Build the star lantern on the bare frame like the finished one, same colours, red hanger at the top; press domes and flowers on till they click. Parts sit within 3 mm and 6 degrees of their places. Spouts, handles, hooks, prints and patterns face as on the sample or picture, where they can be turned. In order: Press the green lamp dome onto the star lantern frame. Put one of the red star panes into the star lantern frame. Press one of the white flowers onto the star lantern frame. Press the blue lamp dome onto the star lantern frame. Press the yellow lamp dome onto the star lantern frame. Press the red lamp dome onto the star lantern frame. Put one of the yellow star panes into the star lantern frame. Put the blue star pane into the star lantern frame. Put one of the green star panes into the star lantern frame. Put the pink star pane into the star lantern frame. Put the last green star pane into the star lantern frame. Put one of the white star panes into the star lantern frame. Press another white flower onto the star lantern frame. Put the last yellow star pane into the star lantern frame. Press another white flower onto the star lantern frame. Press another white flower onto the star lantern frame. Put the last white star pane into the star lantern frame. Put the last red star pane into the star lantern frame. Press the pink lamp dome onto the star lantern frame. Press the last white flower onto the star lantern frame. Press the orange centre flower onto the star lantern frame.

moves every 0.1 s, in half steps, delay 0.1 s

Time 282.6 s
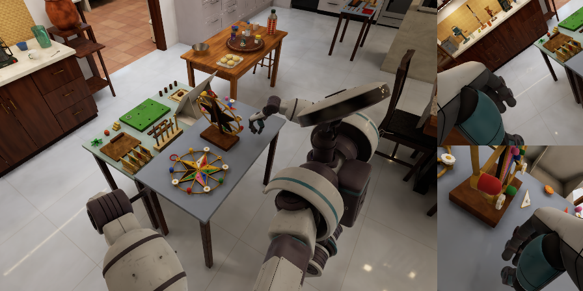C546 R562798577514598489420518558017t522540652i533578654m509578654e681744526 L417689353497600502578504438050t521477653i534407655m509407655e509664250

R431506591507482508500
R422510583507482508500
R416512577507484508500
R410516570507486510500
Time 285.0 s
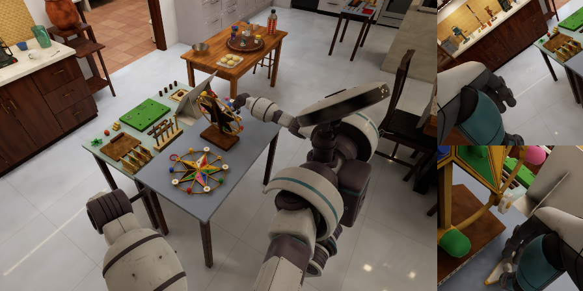C546 R510817617497600501406497534024t521536653i534580655m509580654e619755534 L417689353497600502578504438050t521477653i534407655m509407655e509664250

hold
hold
Rt500504500i500496500m500497500
Rt500506500i500495500m500496500
Ri500495500m500496500
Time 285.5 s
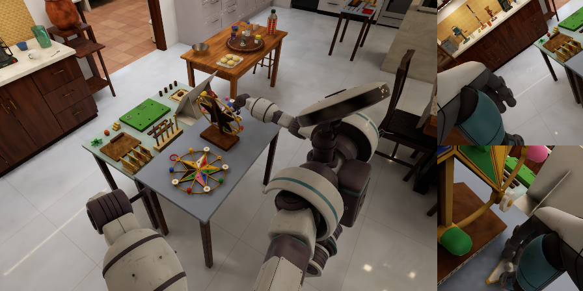C546 R510818617497600501406497534018t521539653i534577655m509577654e619756534 L417689353497600502578504438050t521477653i534407655m509407655e509664250

Rt500505500i500495500m500496500
Rt500504500i500495500m500496500
Rt500504500i500494500m500496500
Rt500505500i500494500m500496500
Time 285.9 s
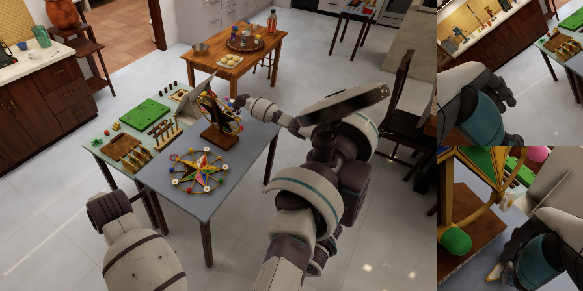C546 R510818617497600501406497534007t521544653i534571655m509573654e619756534 L417689353497600502578504438050t521477653i534407655m509407655e509664250

Rt500499500i499494500m500495500
Rt500503499i499498499m500500499
Rt501507498i499497498m500499499
Rt501512497i499497498m500499499
